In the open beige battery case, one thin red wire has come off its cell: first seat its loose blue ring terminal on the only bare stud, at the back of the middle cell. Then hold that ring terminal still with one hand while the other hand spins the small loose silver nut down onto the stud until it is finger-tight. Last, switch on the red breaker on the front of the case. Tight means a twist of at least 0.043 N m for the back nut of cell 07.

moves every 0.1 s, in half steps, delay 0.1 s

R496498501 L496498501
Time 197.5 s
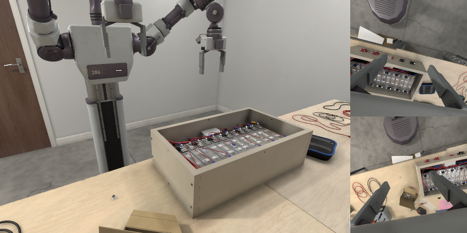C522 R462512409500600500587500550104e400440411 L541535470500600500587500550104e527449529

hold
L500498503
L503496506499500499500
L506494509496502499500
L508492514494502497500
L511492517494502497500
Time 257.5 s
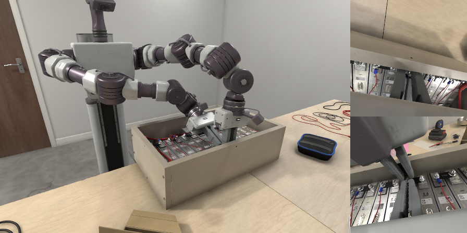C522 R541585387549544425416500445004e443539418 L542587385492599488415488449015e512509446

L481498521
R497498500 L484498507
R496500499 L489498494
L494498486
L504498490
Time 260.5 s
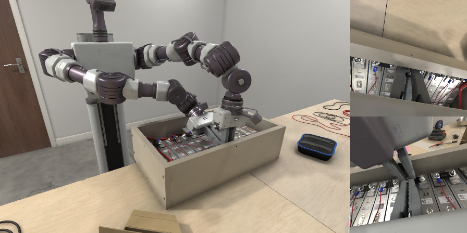C522 R541585387549544425416500445004e443539418 L541587385493599489415488449014e511509445

L498500518
L487500527
L483498520
L484498507
L489500494
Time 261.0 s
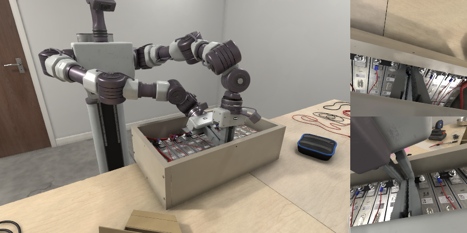C522 R541585387549543424416500446004e443539418 L541587387493599488415488449013e516507450

L494498486
L504498490
L508498503
L500500520
L487498527
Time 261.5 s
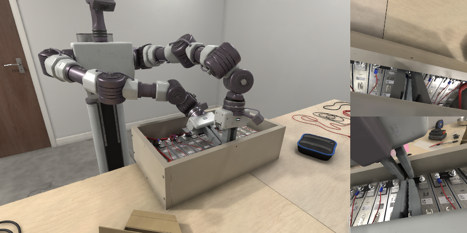C522 R541585387549544425416500445004e443539418 L542587385492599489415488449015e512509446

L481498521
L484498507
L489500494e475508477
L494500486e456520461
L504496490e466522466
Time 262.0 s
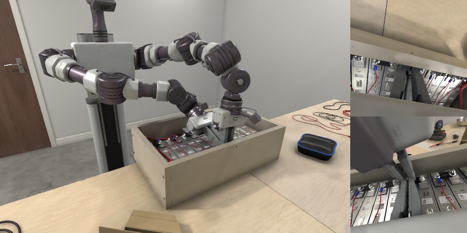C522 R541585387549544424416500445004e443539418 L541587385493599489415488448014e513508447

L507498501e486516486
L500500511e508502506
L489500514
hold
L490496507
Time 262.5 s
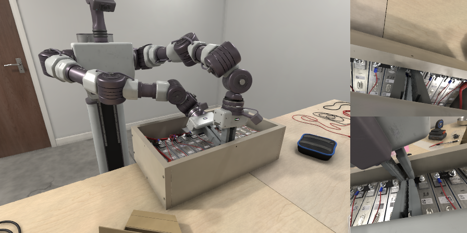C522 R541585387549544425416500445004e443539418 L541587386493599489415488449014e514508447

L493498504
hold
hold
hold
hold
L489500508
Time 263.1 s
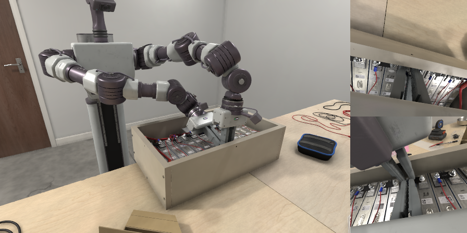C522 R541585387549544425416500445004e443539418 L541587386493599489415488449014e514508447

L484500510
L490498499
L497498489
L504498490
L508498503
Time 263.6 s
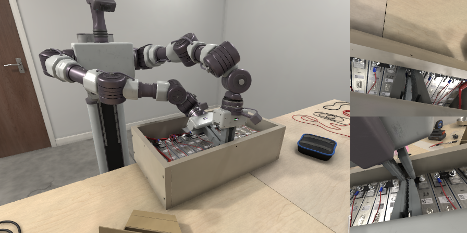C522 R541585387549544425416500445004e443539418 L541587385493599489415488449014e511509445

L500500520
L487498527e542482537
L483498520
L484498507
L489500494
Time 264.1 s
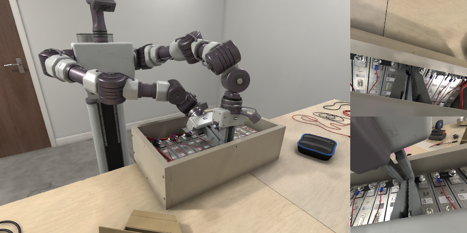C522 R541585387549544424416500446004e443539418 L541587387493599488415488449013e517506450

L494500486
L504498490
L508498503
L500500517
L487498524
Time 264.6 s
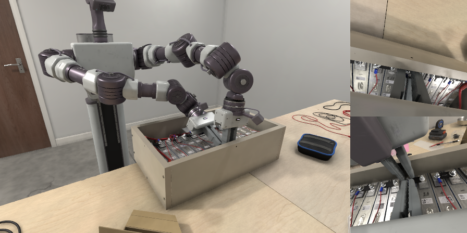C522 R541585387549544425416500445004e443539418 L542587385492599489415488449015e513508447

L483498520
L484498507
L489500494
L494500486
L504498490
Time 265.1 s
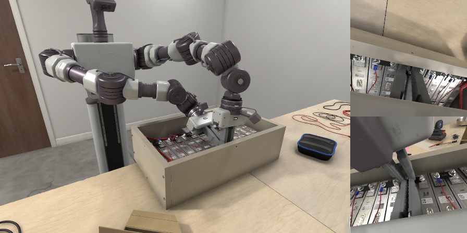C522 R541585387549544425416500446004e443539418 L541587386493599489415488448014e512509446

L508498503
L498500518
L487500524
L481498521
L483498508
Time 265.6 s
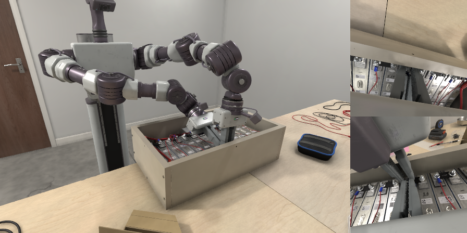C522 R541585387549544425416500445004e443539418 L541587387493599488415488449014e516508449

L489498494
L494498486
L504496490
L507498504
L500500520e531490523
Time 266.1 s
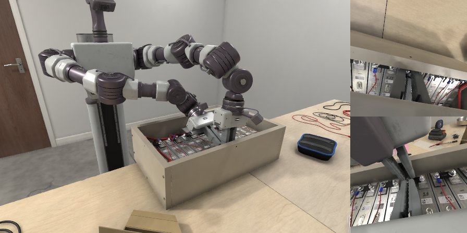C522 R541585387549544425416500445004e443539418 L542587385493599489415488449014e510510445

L486500525e545478540
L483498520
L484498507
L487500493
L496498484
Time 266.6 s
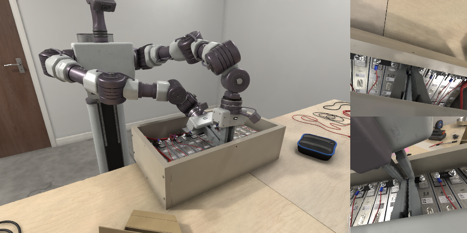C522 R541585387549544425416500445004e443539418 L541587386493599489415488448014e515507449

L504498490
L508498503
L498500518
L488498525
L483498520
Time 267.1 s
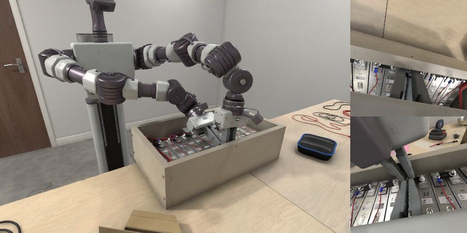C522 R541585387549544425416500445004e443539418 L541587386493599488415488449015e515508448

L484498507
L489500494
L494500486
L504498490
L508498500
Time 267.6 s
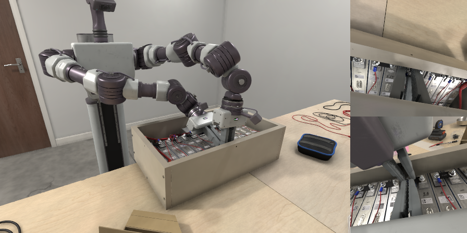C522 R541585387549544425416500445004e443539418 L541587385493599489415488449014e511510445

L500500511
L489498514
L489498511
hold
L493498504
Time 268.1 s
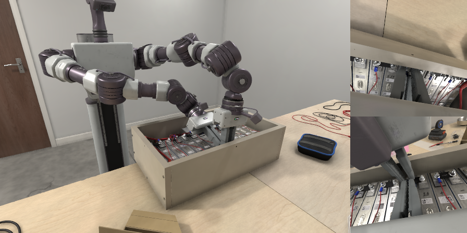C522 R541585387549544425416500445004e443539418 L541587386493599489415488449014e513509447

hold
hold
R496500501506500503500 L489500508
R496500501510500507500 L484500510
R496500501508500506500 L492500500e494502494
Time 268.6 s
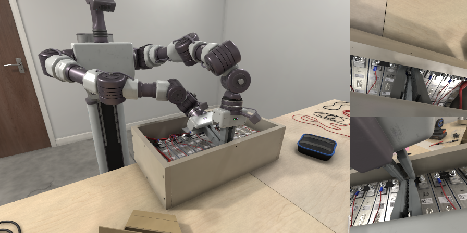C522 R541585387548547426416500445004e443538418 L541587386493599488415488449014e515508449

L497498489
L506498492
L508498503
L498500518
L486498525
